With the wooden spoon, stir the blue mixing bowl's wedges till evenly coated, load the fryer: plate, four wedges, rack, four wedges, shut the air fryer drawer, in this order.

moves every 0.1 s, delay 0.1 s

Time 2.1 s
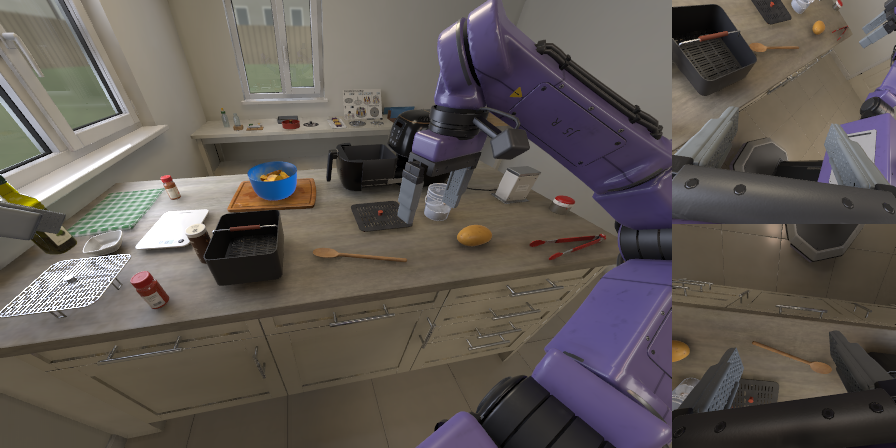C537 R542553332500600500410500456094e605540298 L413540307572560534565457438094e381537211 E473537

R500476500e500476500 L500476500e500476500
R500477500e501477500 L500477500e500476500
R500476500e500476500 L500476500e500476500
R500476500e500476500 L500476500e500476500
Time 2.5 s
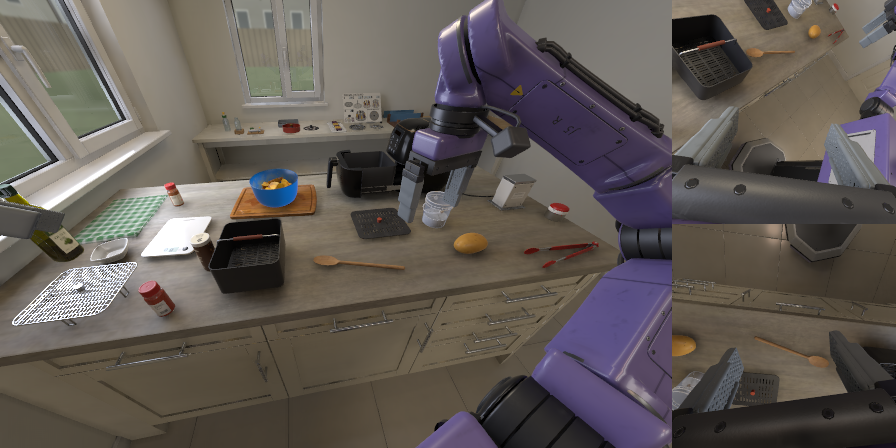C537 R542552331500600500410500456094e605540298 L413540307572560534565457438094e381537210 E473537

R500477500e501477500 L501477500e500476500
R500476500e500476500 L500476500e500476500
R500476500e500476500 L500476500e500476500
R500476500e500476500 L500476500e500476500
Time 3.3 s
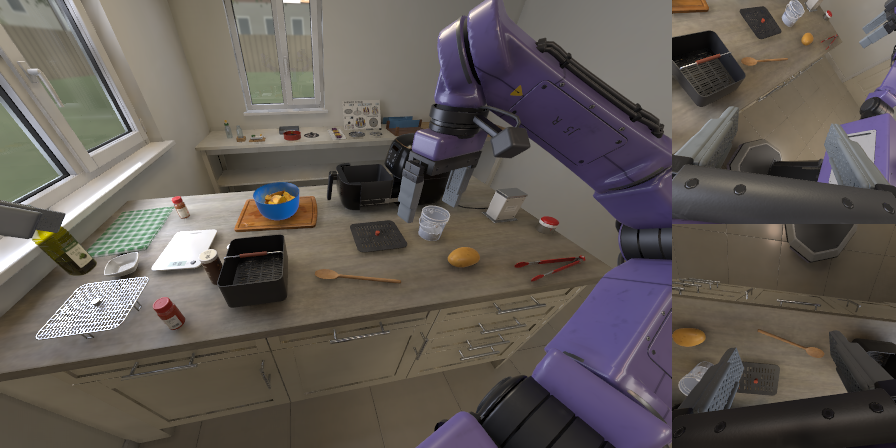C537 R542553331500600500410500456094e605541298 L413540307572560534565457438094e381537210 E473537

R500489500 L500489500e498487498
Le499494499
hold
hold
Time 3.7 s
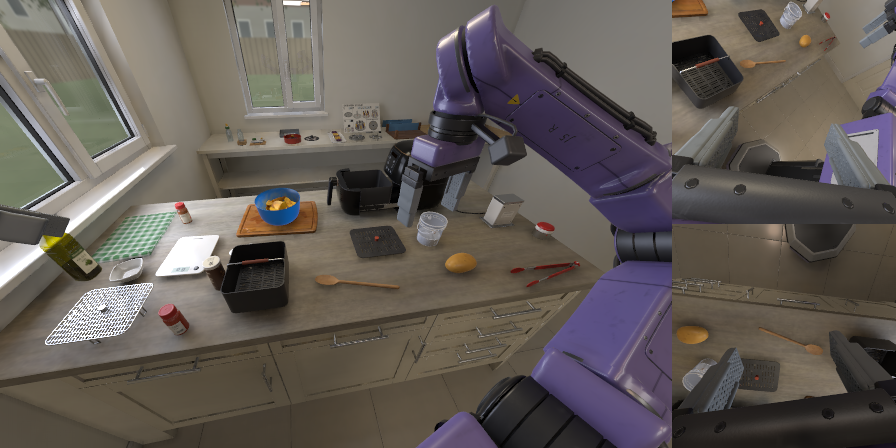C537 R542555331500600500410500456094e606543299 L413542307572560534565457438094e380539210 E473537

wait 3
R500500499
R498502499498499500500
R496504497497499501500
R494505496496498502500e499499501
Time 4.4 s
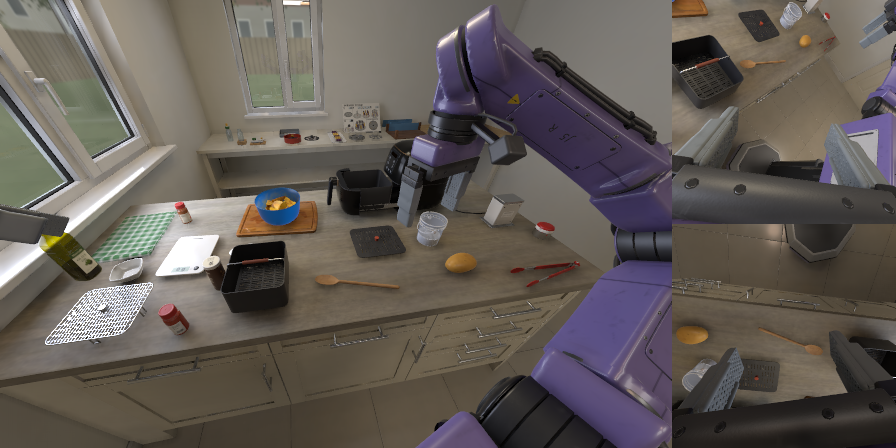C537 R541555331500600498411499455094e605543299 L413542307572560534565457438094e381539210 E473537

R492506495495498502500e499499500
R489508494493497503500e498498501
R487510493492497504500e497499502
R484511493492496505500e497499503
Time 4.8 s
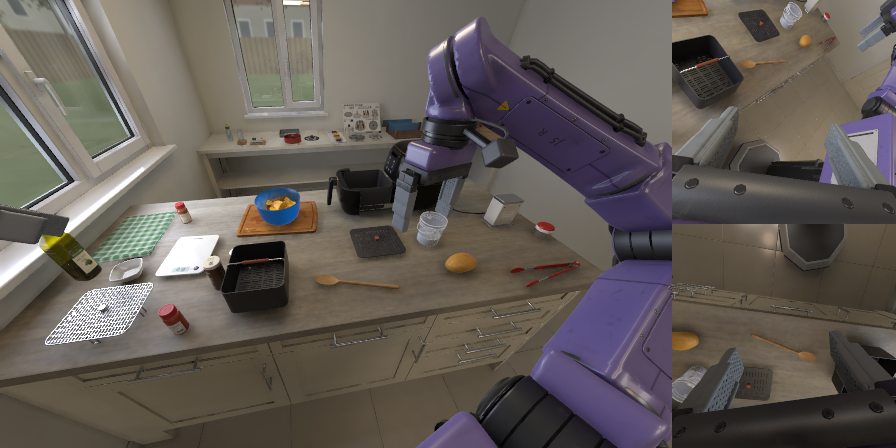C537 R538557329497600492412493453094e605543299 L413542307572560534565457438094e381539210 E473537

R482512493492496506500e497499503
R479513493491495507500e497499504
R476514493491495509500e497500504
R472515494492495511500e496500504
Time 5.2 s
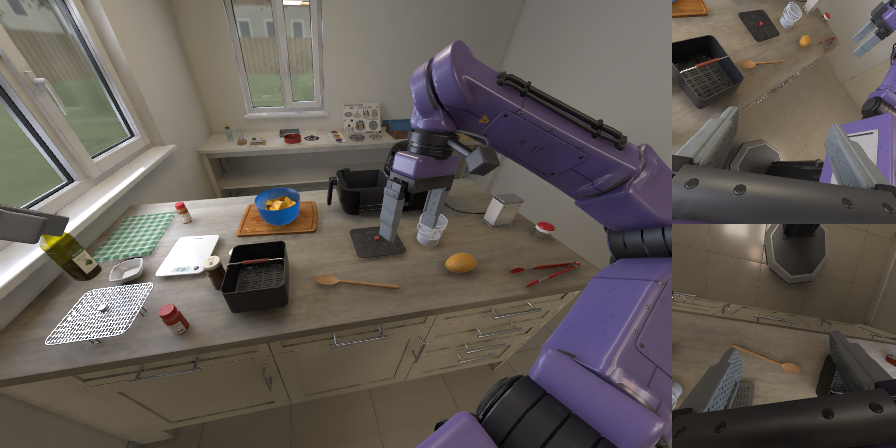C537 R530563327489597479416480449094e604542301 L413542307572560534565457438094e381539210 E473537

R469516497493495512500e496500504
R467518500494495514500e496500505
R464518503496495516500e496500505
R462519506498496518500e496501505
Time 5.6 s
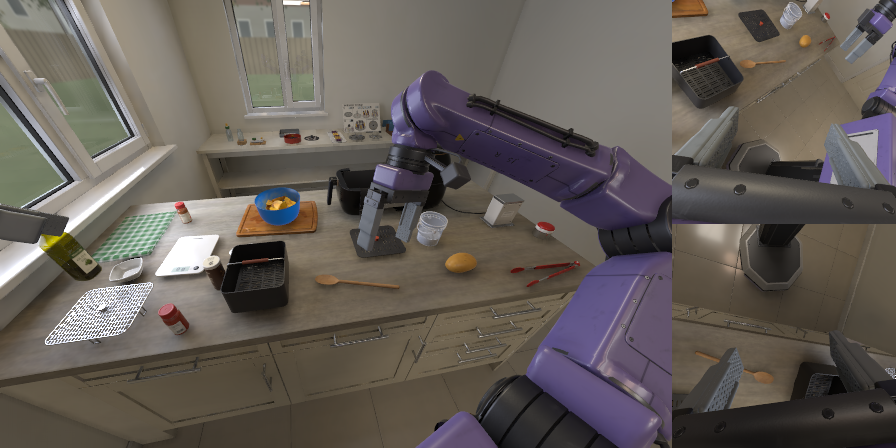C537 R520568326478593472423465446094e602542302 L413542307572560534565457438094e381539210 E473537

R460520509500496519500e496501505
R459521513503496520500e496502506
R458521517505497522500e496502506
R456519519506499523500e497503506
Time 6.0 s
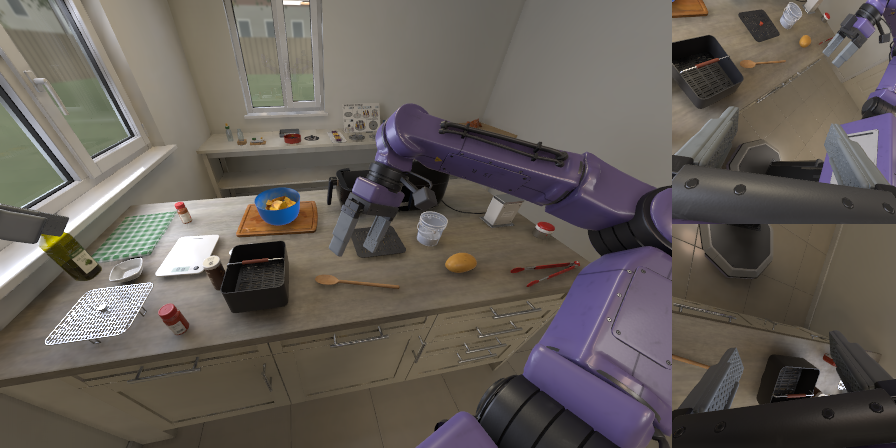C537 R504576330456585471438448441094e600542304 L413542307572560534565457438094e381539210 E473537

R455516520506503524500e496504507
R453511520504507524500e496504507
R452504519499513525500e496505508
R451496518491520526500e496507509
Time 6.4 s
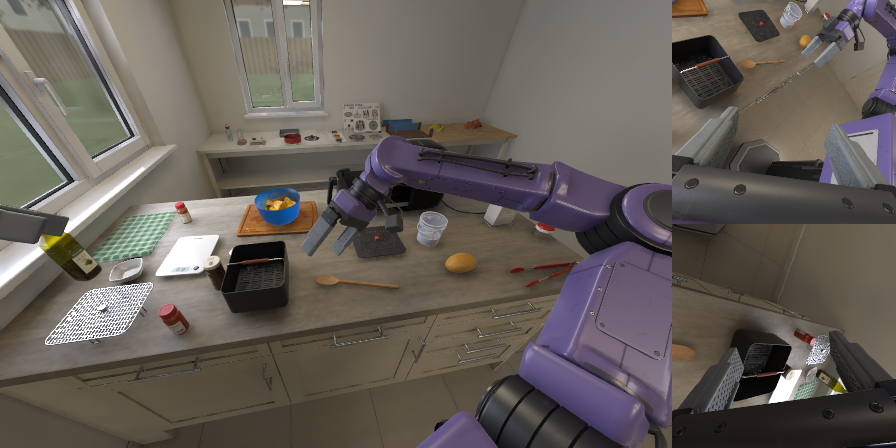C537 R490581337435572477450437441094e598543307 L413542307572560534565457438094e381539210 E473537

R452487519482527527500e497508509
R455480523471534527500e497510509
R461476530461539527500e497512510
R470476538452542527500e497513510
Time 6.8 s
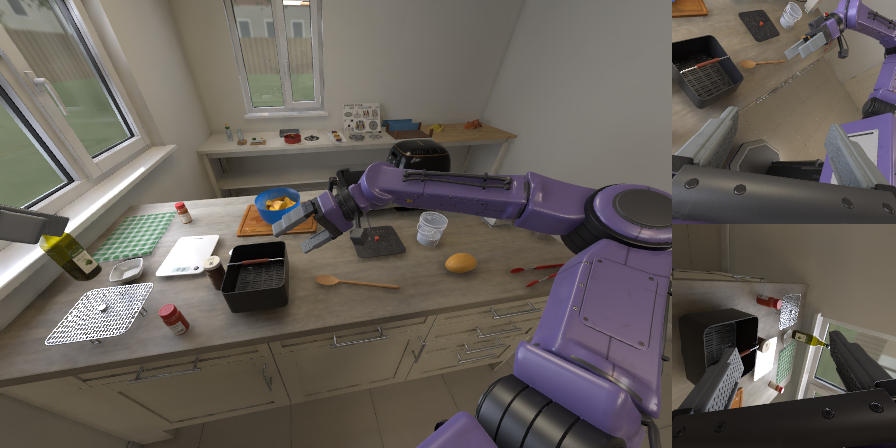C537 R473577344410543490460412475094e596546311 L413542307572560534565457438094e381539210 E473537

R480480545447544525500e497512509
R490486549447544523500
R500492550451544521500
R508494547457542519500
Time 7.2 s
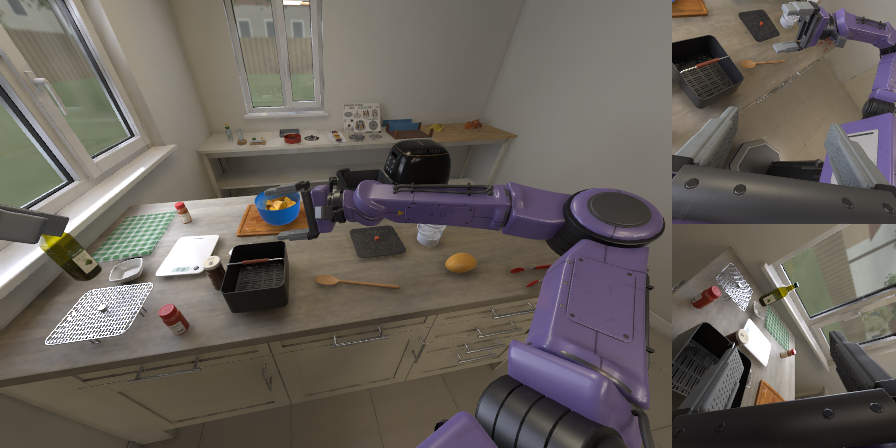C538 R466570362405517528500415552094e594549314 L413542307572560534565457438094e381539210 E473537

R515494541464540517500e498510506
R520491535471538516500
R525489528477536514500e499507504
R529485521481535513500e498502502
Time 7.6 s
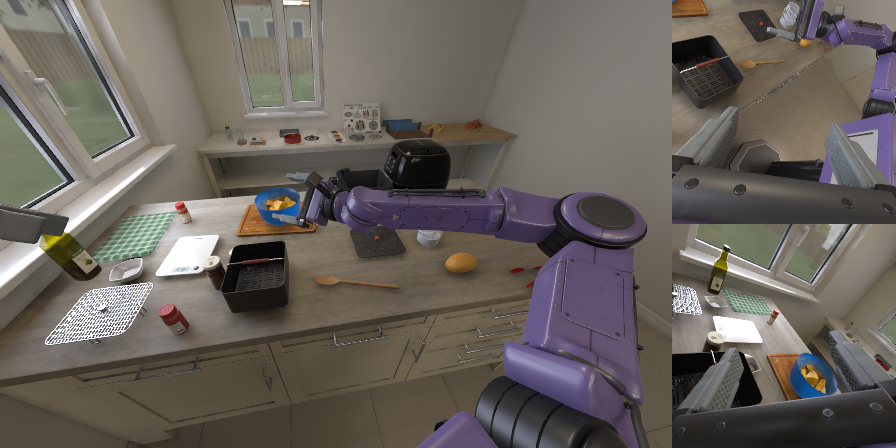C537 R471568374421517559540441570094e594552316 L413542307572560534565457438094e381539210 E473537

R532484515483534512500e498500502
R534484510485532512500e497498501
R536488505485531512500e497500502
R538492502485531512500e496499502
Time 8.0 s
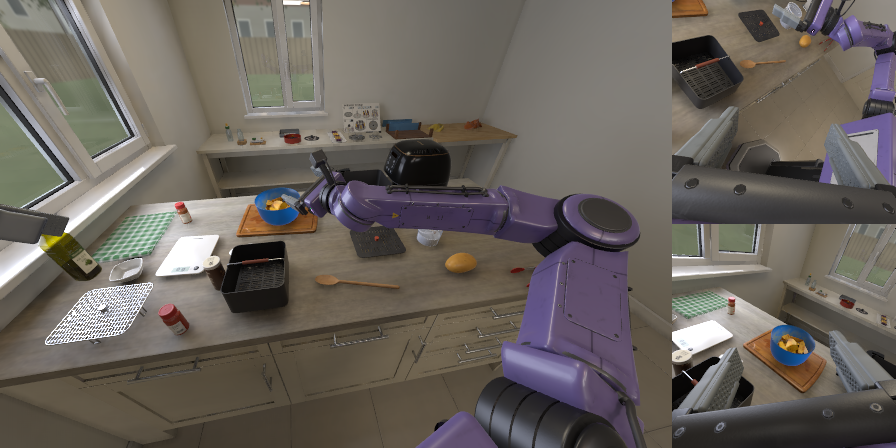C537 R482563380447522582573462557094e593552316 L413542307572560534565457438094e381539210 E473537

R540497500485531512500e496500503
R541502500485531511500e495499503
R541508499484531511500e494500504
R540512498484530510500e493501505
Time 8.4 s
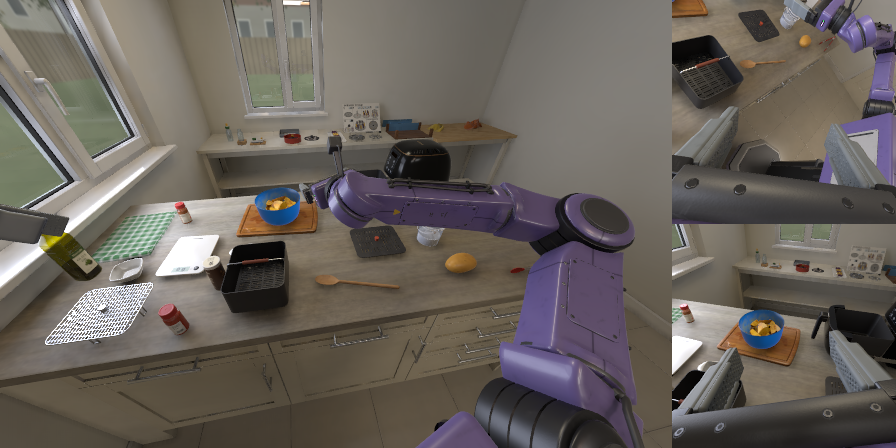C537 R497563380476532592593482530094e592552317 L413542307572560534565457438094e381539210 E473537

R538516497484530510500e492502506
R536520496484530509500e491503507
R533522494484529509500e490501506
R529523492484528508500e491501506
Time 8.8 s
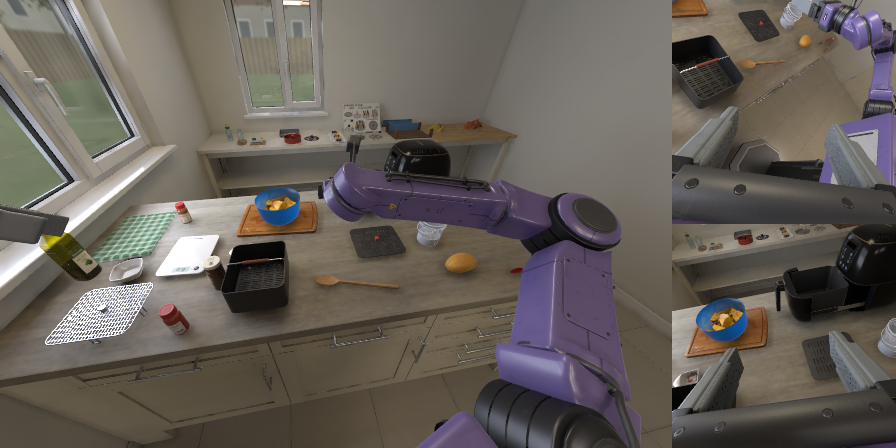C537 R510569379505549587600496497094e590553319 L413542307572560534565457438094e381539210 E473537

R526522490485527508500e491502506
R522522489486525507500e491505507
R518521488487523507500e491504506
R514520488487521506500e492504506
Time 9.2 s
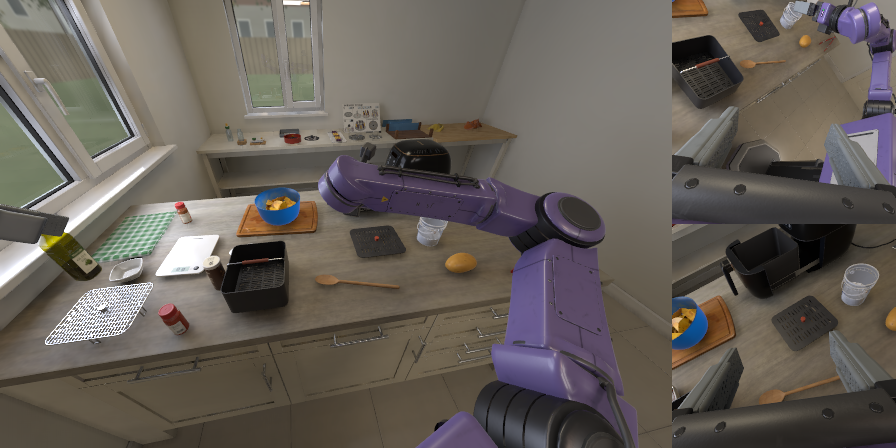C537 R519577375525565572594502466094e587554321 L413542307572560534565457438094e381539210 E473537

R511518487488520506500e492503505
R509516487490518505500e493504505
R507514488491515504500e494503504
R505511489492513503500e496502503
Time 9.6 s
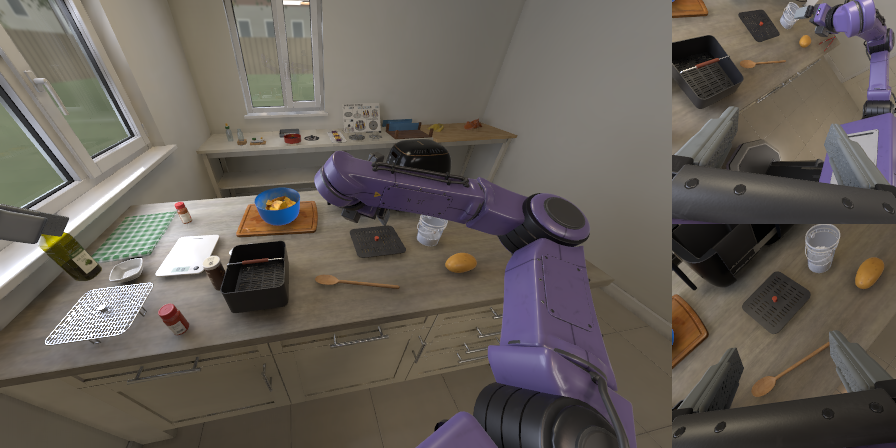C538 R523583370535576555583502444094e585556323 L413542307572560534565457438094e381539210 E473537

R503509491494510503500e495503503
R502507492495508502500
R501505494496506502500
R501503496
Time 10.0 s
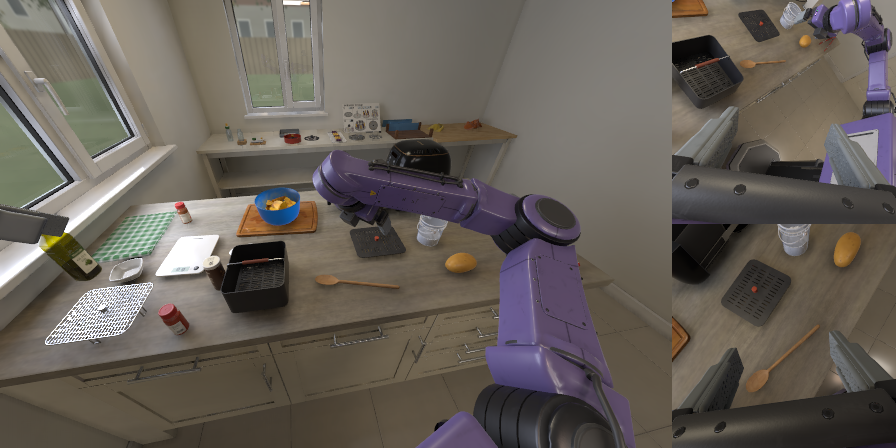C537 R524586367538581545575500434094e583556324 L413542307572560534565457438094e381539210 E473537

R500501498499502501500
hold
R500500500
hold
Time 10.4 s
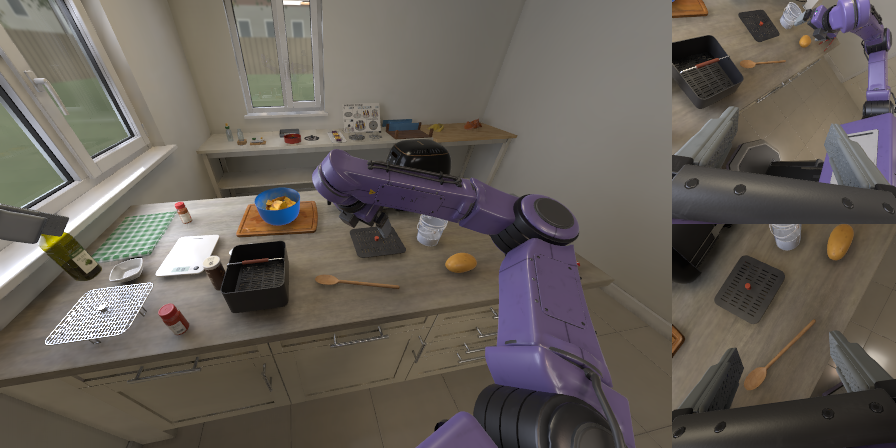C537 R524587366539582542574500432094e583556324 L413542307572560534565457438094e381539210 E473537

hold
R499510502499506503460
R497520504497511507460
R495529505496515510471e495515506
R494531506496516511500e495516506
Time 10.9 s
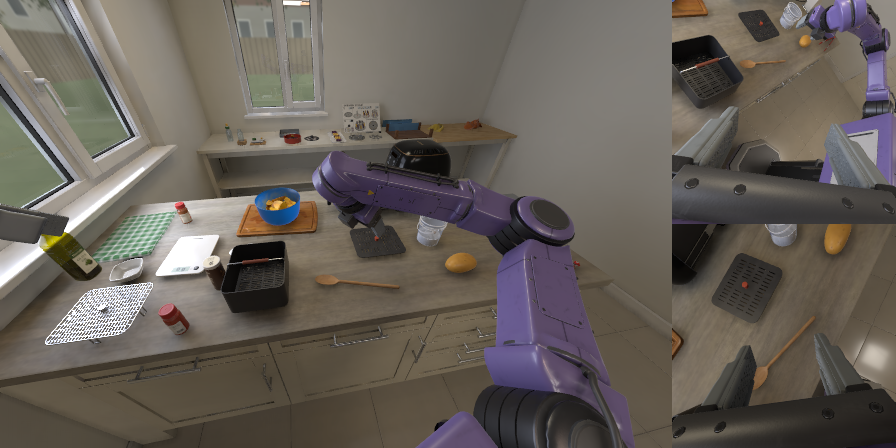C537 R523591367538585537568502426054e582560326 L413542307572560534565457438094e381539210 E473537

R493532506496517511500e496515505
R493532506496517511500e496516505
R493531506496517511500e496520505
R493531506496517511500
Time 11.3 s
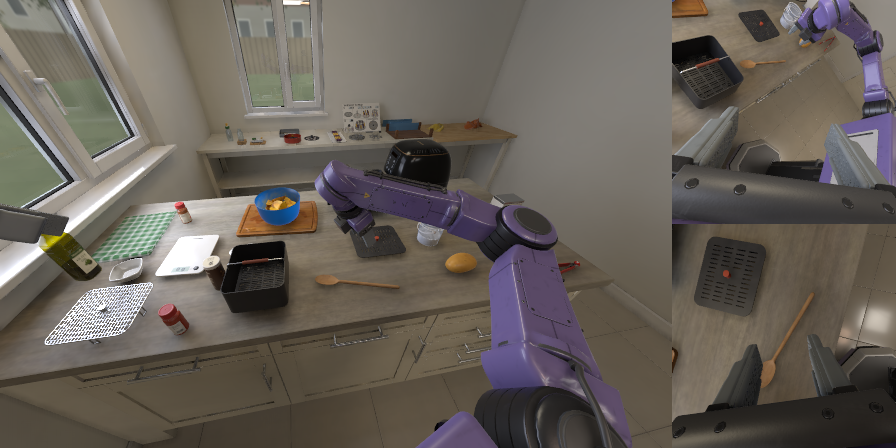C537 R521603369533591526550506414051e581566327 L413542307572560534565457438094e381539210 E473537

R493531506496517511500
R493531507496517511500
R492531506496517511500
R492531506496517511500
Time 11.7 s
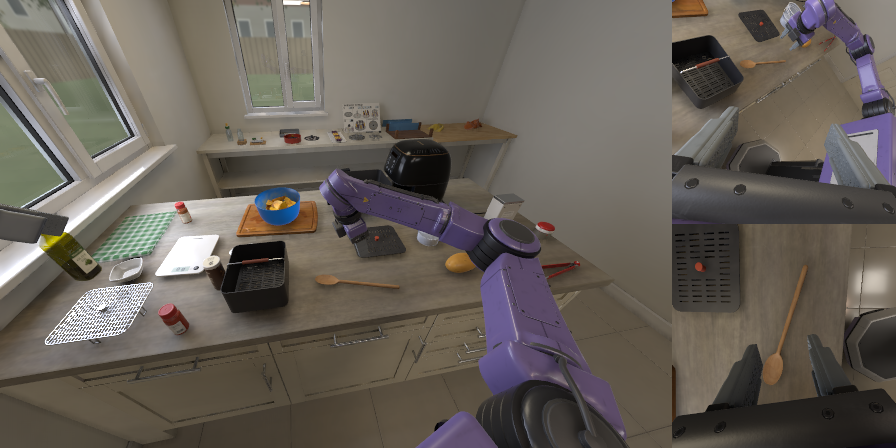C538 R518614372524596515530507405051e580575328 L413542307572560534565457438094e381539210 E473537

R492530506496517511500
R493530507497517511500
R493530507497517511500
R492530507496517511500
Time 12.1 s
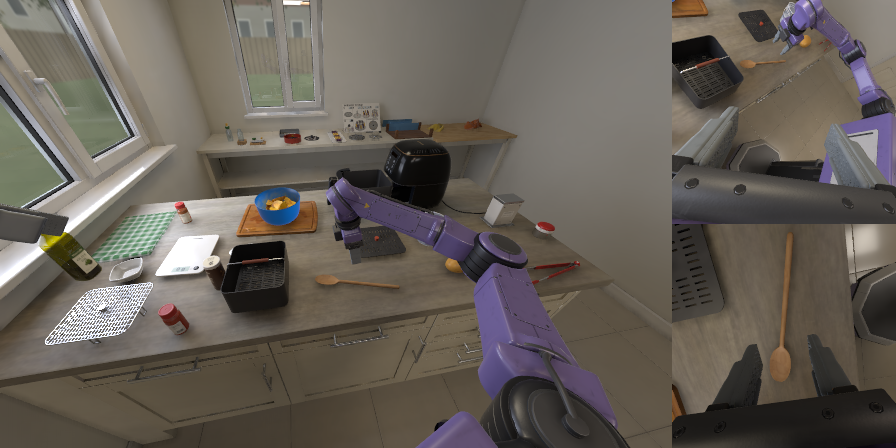C537 R515625374513599506508505400051e580584328 L413542307572560534565457438094e381539210 E473537

R492528507496516511500
R493525506497514509500
R496517504498509506500
hold
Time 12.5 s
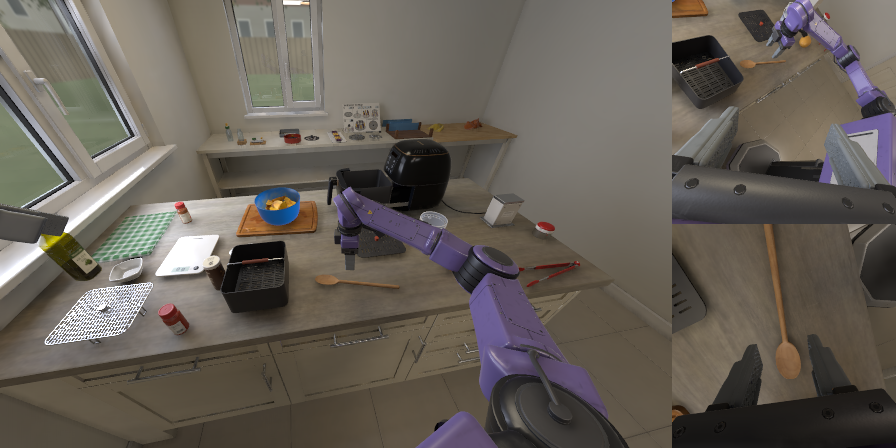C538 R513635377501600500487500401051e579590327 L413542307572560534565457438094e381539210 E473537

hold
hold
hold
hold
R501511500500500494484
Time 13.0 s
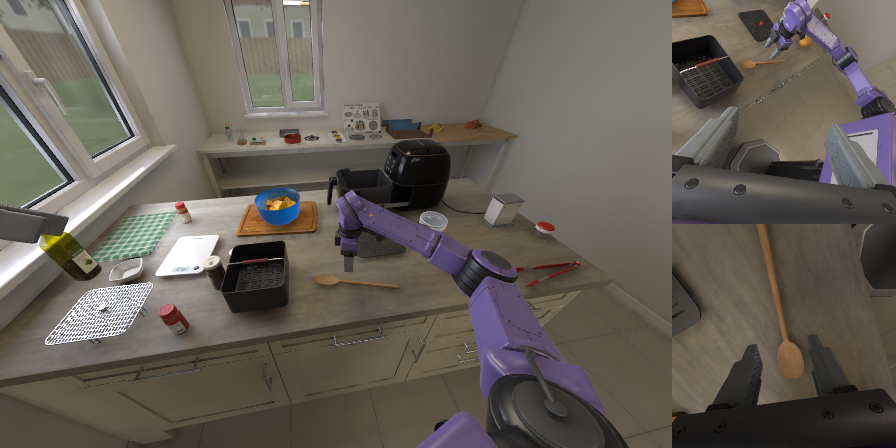C537 R513636377500600499486500401051e579591327 L413542307572560534565457438094e381539210 E473537

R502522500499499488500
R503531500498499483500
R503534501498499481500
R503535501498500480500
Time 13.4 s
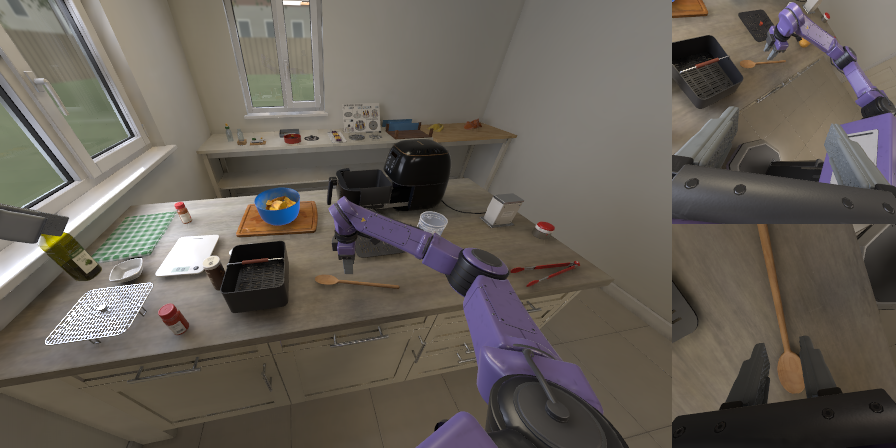C537 R513643377515599498487500401035e572591329 L413542307572560534565457438094e381539210 E473537

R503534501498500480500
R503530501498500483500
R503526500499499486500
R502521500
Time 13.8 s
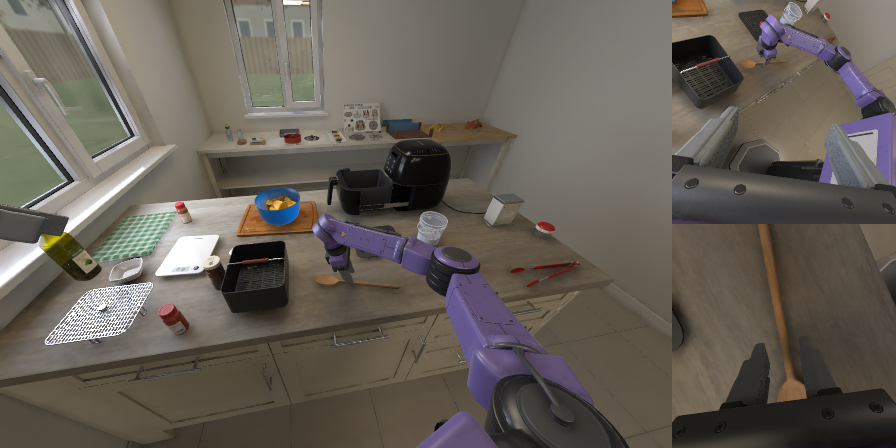C537 R514655377537593495487499401035e560593331 L413542307572560534565457438094e381539210 E473537

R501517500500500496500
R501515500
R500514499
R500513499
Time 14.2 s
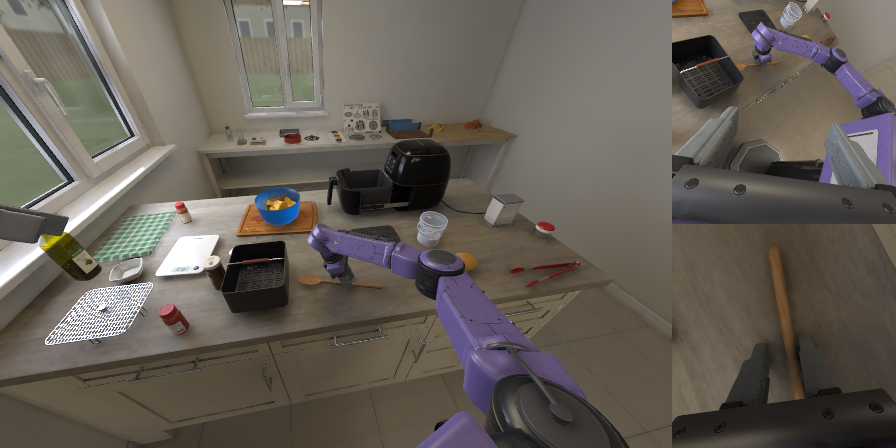C537 R515660378542591495487500401035e557594332 L413542307572560534565457438094e381539211 E473537

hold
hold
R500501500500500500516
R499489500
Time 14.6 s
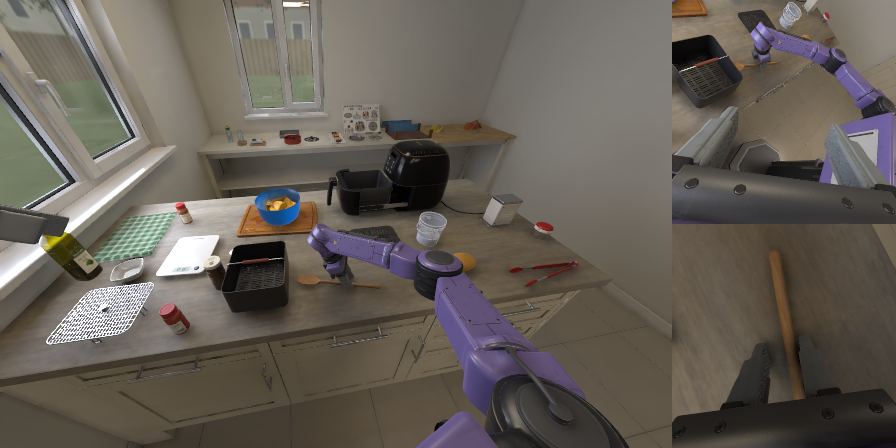C537 R514660378542591495487500401034e557595332 L413542307572560534565457438094e380539211 E473537

R490475499
R480462500
R466462499
R458469499
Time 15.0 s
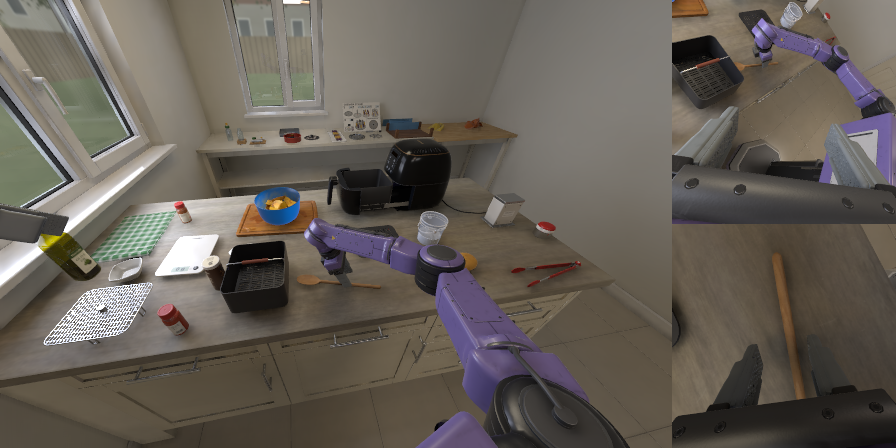C538 R510652377542591495487500401050e553589332 L413542307572560534565457438094e380539210 E473537

R459479500
R467486501
R481492501
hold
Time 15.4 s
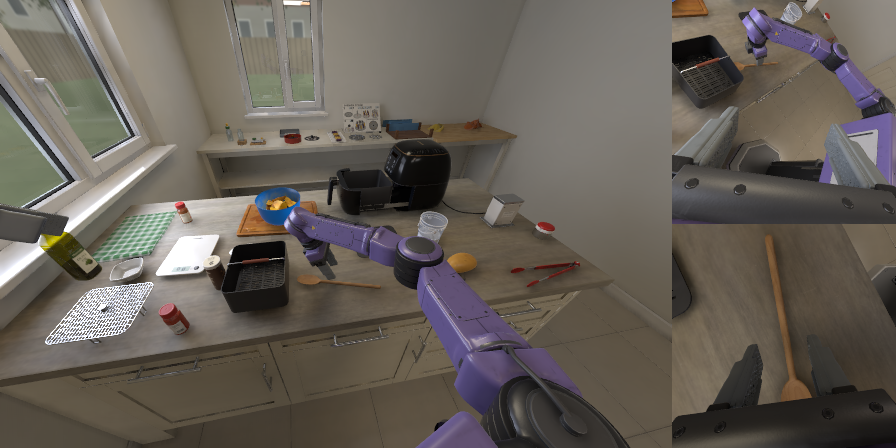C538 R497644378542591495487500401050e542585332 L413542307572560534565457438094e381539210 E473537

hold
hold
hold
hold
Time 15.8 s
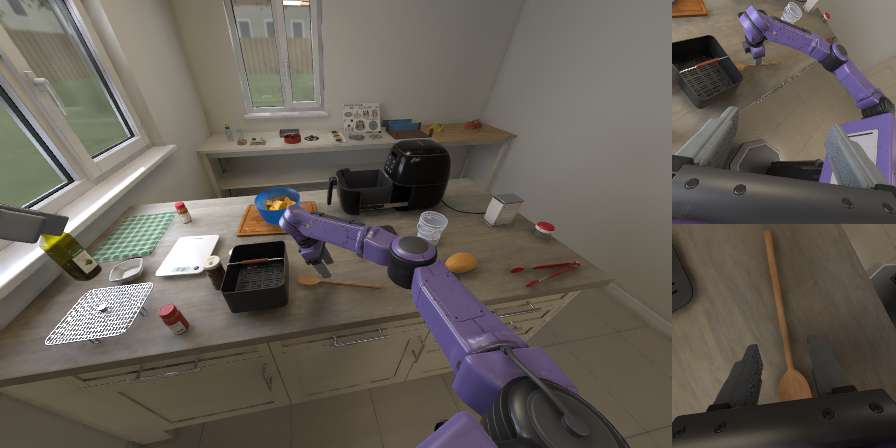C537 R496643378542591495487500401050e541585332 L413542307572560534565457438094e380539210 E473537

hold
R503509499500500500484
R507519499 L501500499
R510528499
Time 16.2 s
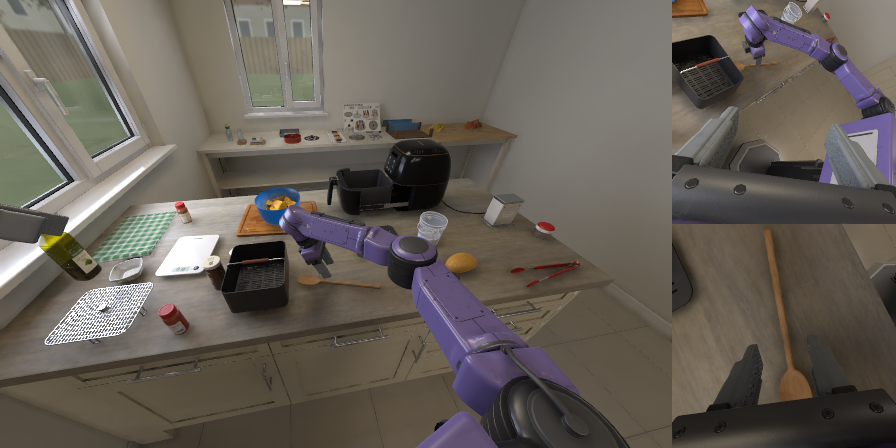C537 R497645378542591495487500401036e542587332 L413542307572560534565457438094e381539210 E473537

R510530499e507520498
R507527499e504519497
R504522499
R502517499
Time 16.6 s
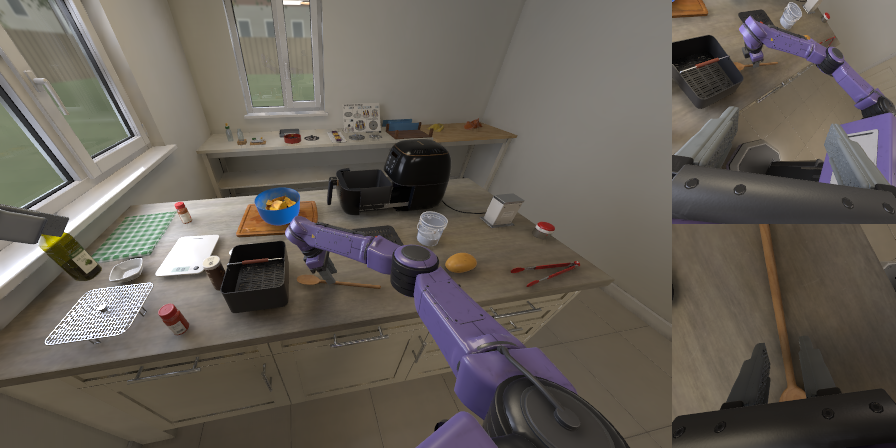C538 R500655377542591495487500401034e543593331 L413542307572560534565457438094e381539210 E473537

R501515499
R500510500
hold
hold
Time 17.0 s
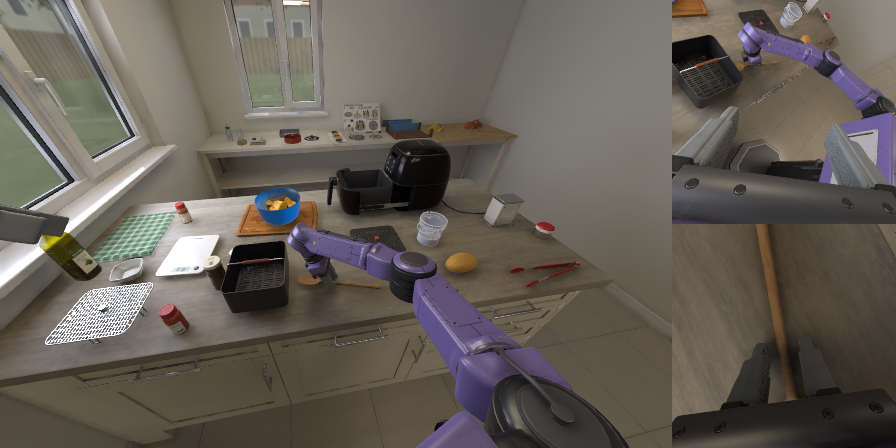C537 R500660377542591495487500401034e543595330 L413542307572560534565457438094e381539210 E473537

hold
R500500500500500500466
hold
R501500500
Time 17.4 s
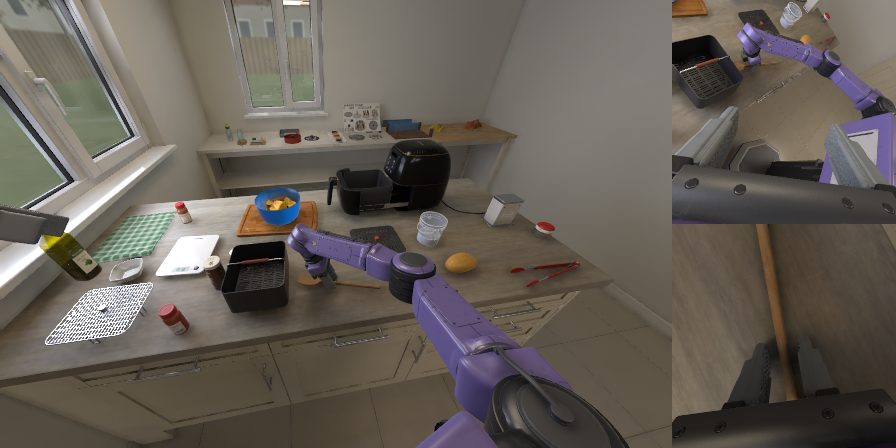C537 R500660377542591495487500401010e543595330 L413542307572560534565457438094e381539210 E473537

hold
hold
hold
R500497500
R500486500
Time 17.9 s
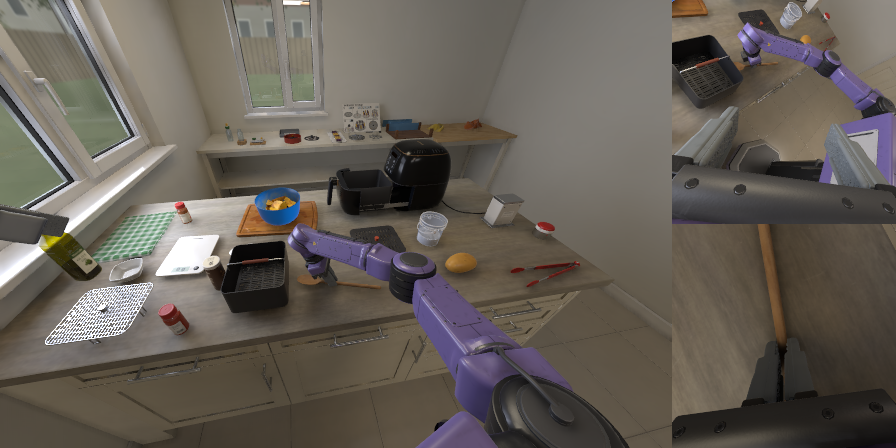C537 R500660377542591495487500401010e543595330 L413542307572560534565457438094e381539210 E473537

R500472499500499500500
R500458496500496500500
R500450492500493500500
R500447485499487500500
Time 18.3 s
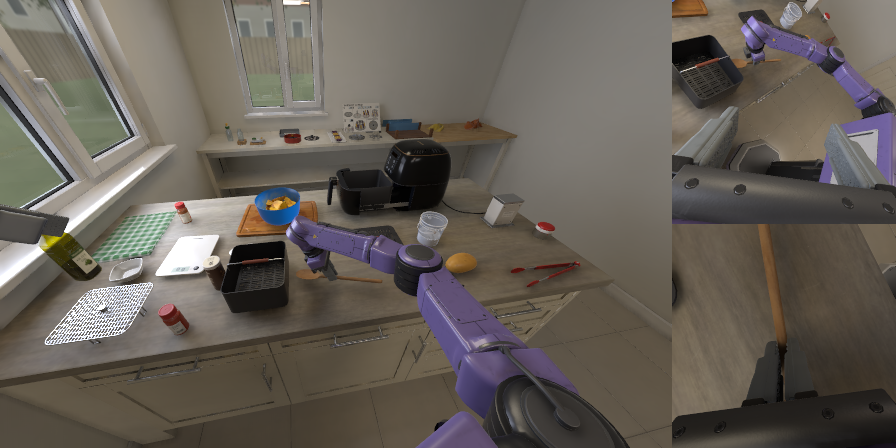C538 R500647376542591497492501400010e547588332 L413542307572560534565457438094e381539210 E473537

R500448479499483500500
R499451476499479499500
R499454475499478499500
R499456474499478499500
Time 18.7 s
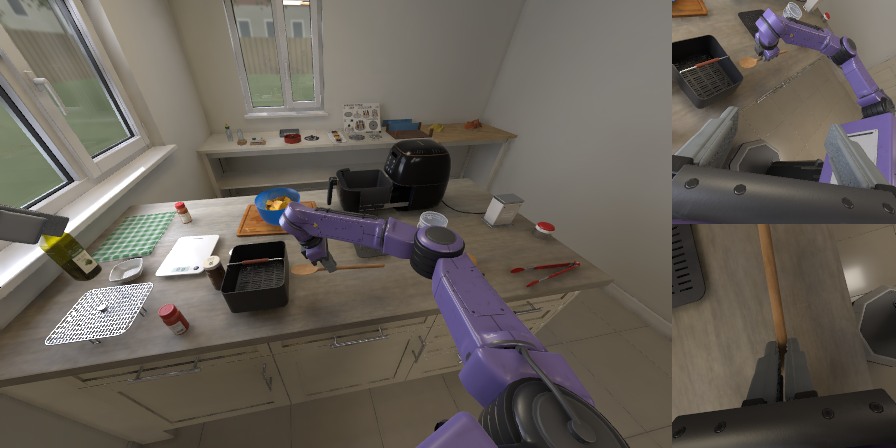C537 R499630369542591507515500401010e554577333 L413542307572560534565457438094e381539210 E473537

R499456474500478500500
R498456474500478500500
R498456475500478500500
R498457475499477499500
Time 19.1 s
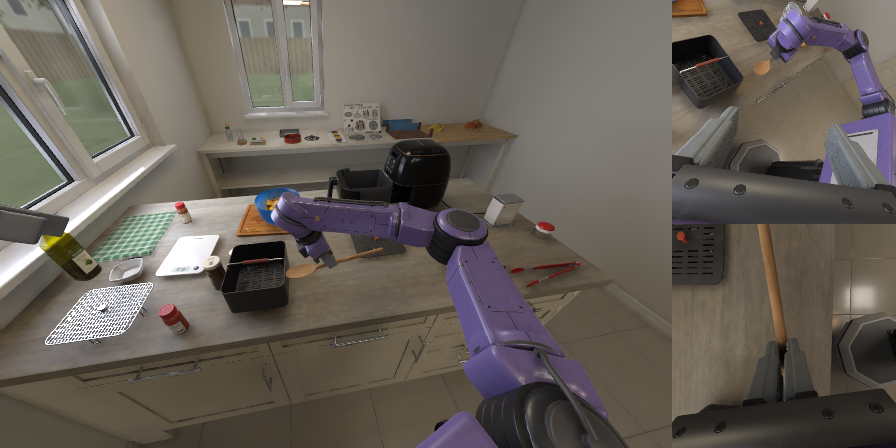C537 R499612358537591519544501410010e560566332 L413542307572560534565457438094e381539210 E473537

R497457475499478499500
R495458477499478499500e508469492
R494460478500478500500
R493462480500478500500
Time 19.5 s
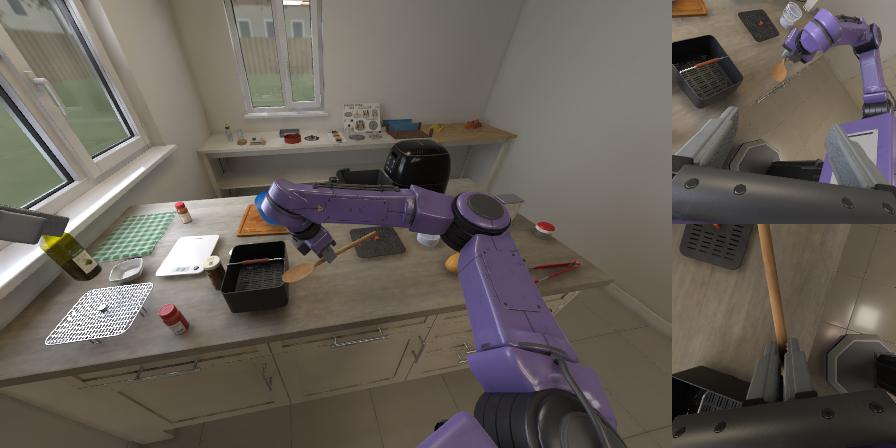C537 R497599351532591527565500424010e563556330 L413542307572560534565457438094e381539210 E473537

R492463481500478500500
R491463482500478500500
R490464483500478500500
R489466484500478500500
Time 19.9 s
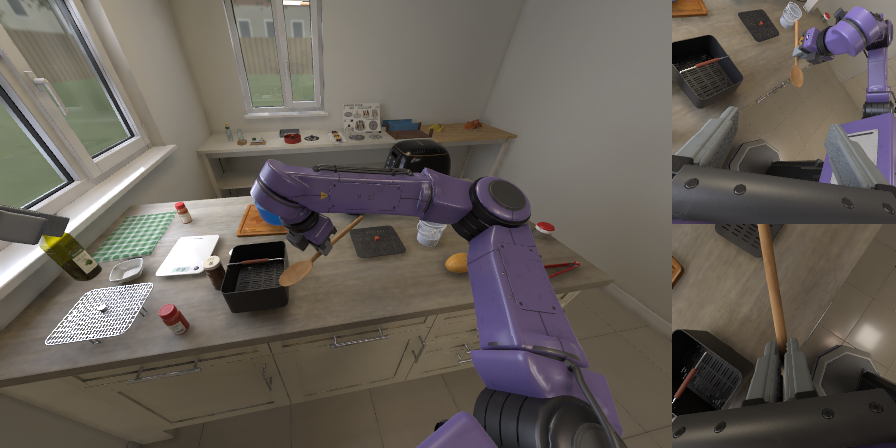C537 R494586345523591536583500445010e564548327 L413542307572560534565457438094e381539210 E473537

R488467485499478500500
R487467486500478500500
R486467487500478500500
R485469487500478500500
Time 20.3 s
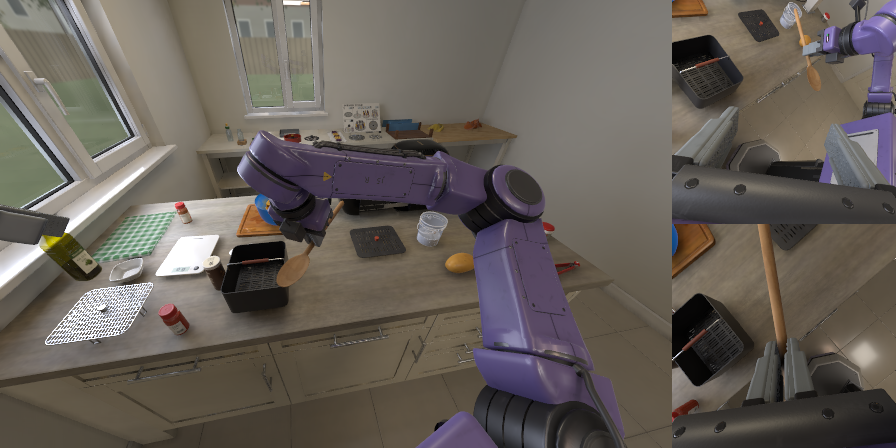C537 R490574339513591540595500469010e564543324 L413542307572560534565457438094e381539210 E473537

R485469488500478500500
R485470488500477500500
R484470488500477500500
R483471489500478500500
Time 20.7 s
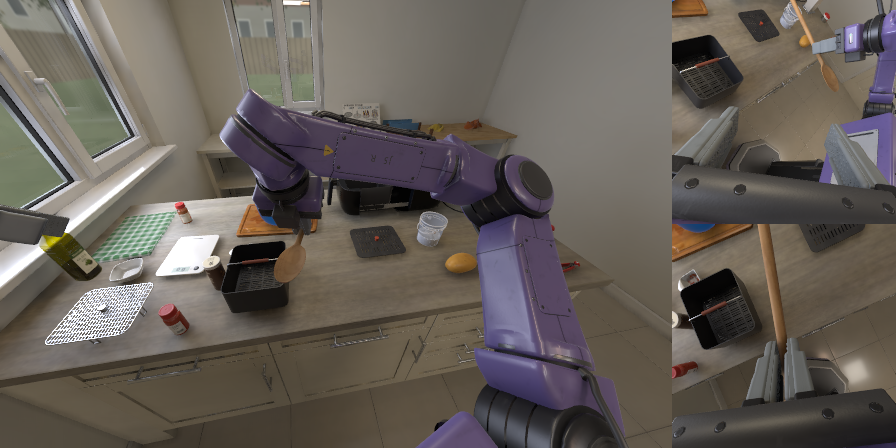C537 R484563335502591542600500497010e563538322 L413542307572560534565457438094e381539210 E473537

R483472490500478500500
R482472490500478501500
R482472490500478501500
R482473491500478501500
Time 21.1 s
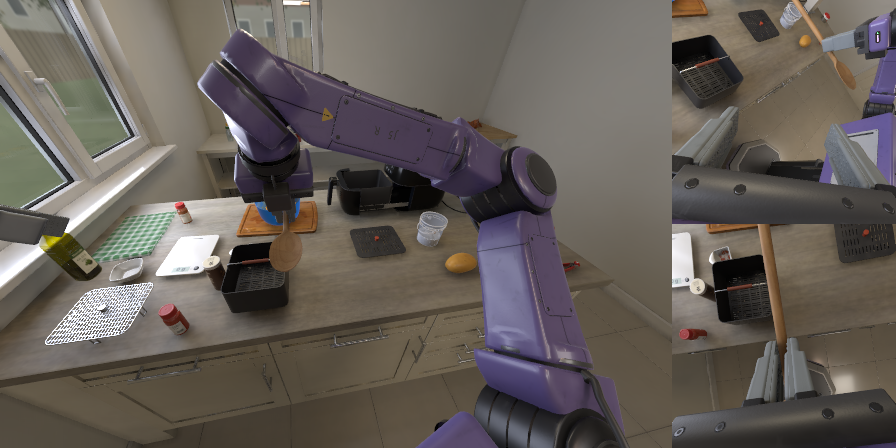C537 R477553332490591541597500524010e560535320 L413542307572560534565457438094e381539210 E473537

R482473491500478500500
R481474491500478500500
R480474491500478500500
R480474492500478501500
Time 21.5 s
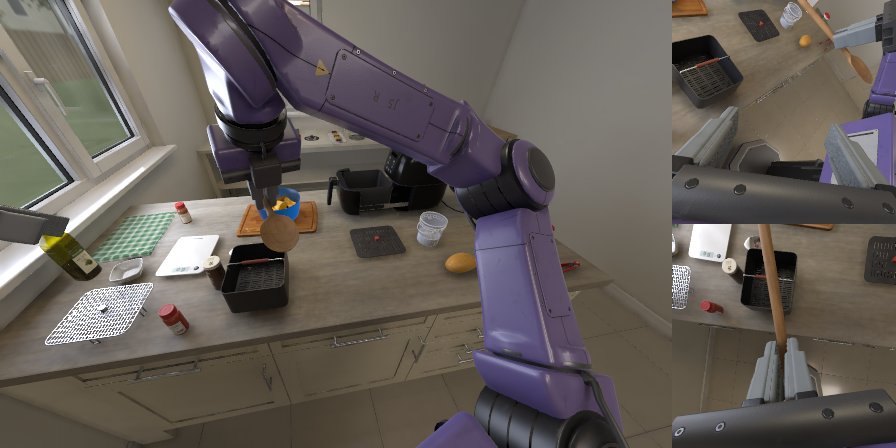C537 R470543328478591535585500553010e556532318 L413542307572560534565457438094e381539210 E473537

R481474492500478501500
R482476493500479501500
R484479493501481500500
R489486496501487500500
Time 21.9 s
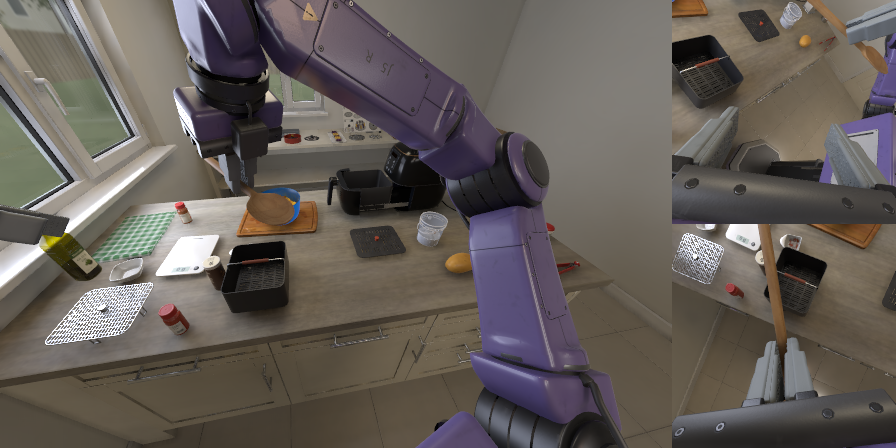C537 R464535326470591530571500571010e551530316 L413542307572560534565457438094e381539210 E473537

hold
hold
R500500500
hold
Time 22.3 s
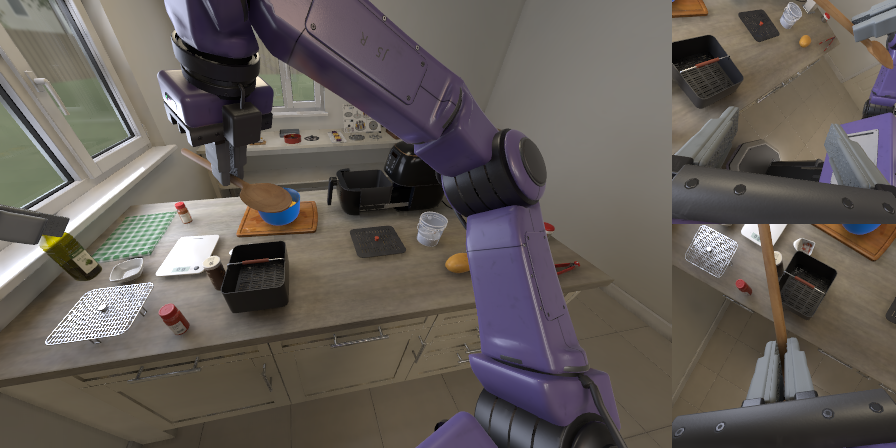C537 R463533325469591528567500575010e550529316 L413542307572560534565457438094e381539210 E473537

hold
B500500497
B500500492
B500500485
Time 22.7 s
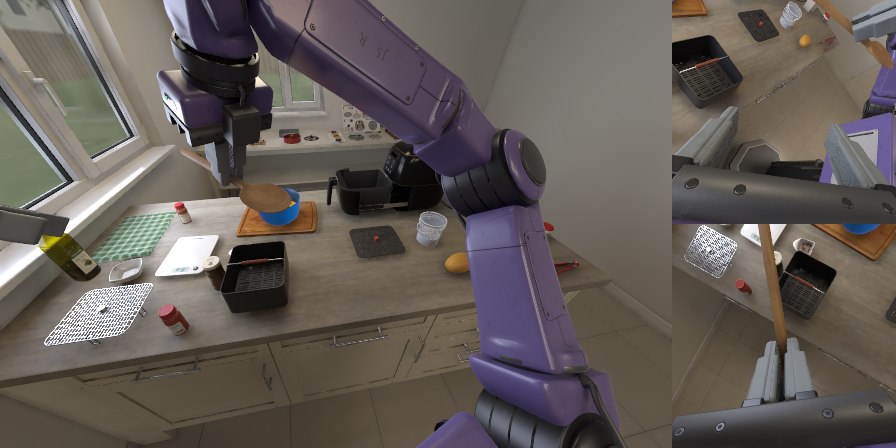C537 R462534325469591528567499575010e550529316 L413542307572560534565457438094e381539210 E473537

B500500478
B500500472
B500500467
R502500500 L501500501 B500500462
